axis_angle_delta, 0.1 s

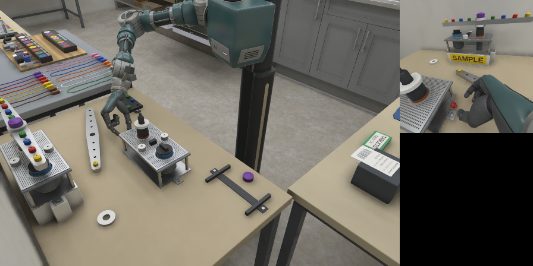R 528 72 846, -15 62 -77, 97 22 -1, 17, tips 15 24 124, 15 69 125, 6 44 74, -10 40 66, -21 39 59. Base. Camera 666 937 1458, -36 -71 -60, -89 46 -1

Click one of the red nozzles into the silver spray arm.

position: -0.1 0.9 -0.7; rotation: -0.37 0.89 -0.27 3.9; gripper: 1.0; thumb: 0.1 0.8 -0.2; index: 0.1 -0.7 -0.2; middle: 0.0 0.0 0.0; ring: 0.0 0.0 -0.1; little: 0.0 0.0 -0.1
base: 0.0 0.0 0.0
